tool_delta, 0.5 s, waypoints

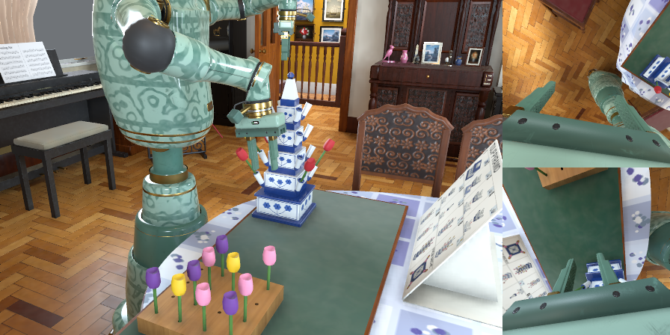R 35 343 954, 13 99 -9, -90 16 42, 39. L 126 146 1588, 0 100 0, -15 0 -99, 110. Base. Camera 568, 0 34 94, 100 -1 0

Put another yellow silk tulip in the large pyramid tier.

R674474524500479560500 L500500500 B500500500
